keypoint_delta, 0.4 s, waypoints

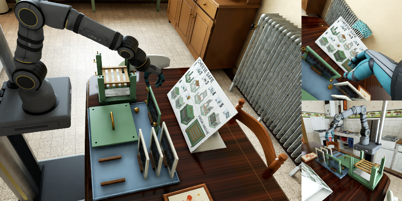R 56 582 714, 1 100 -1, 97 -1 24, 22, tips 12 22 105, 18 57 106, 3 57 105. Base. Camera 889, 6 69 72, 100 -8 0

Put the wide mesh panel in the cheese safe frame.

R574504344499500500499501501t500500499i500500500m500500500
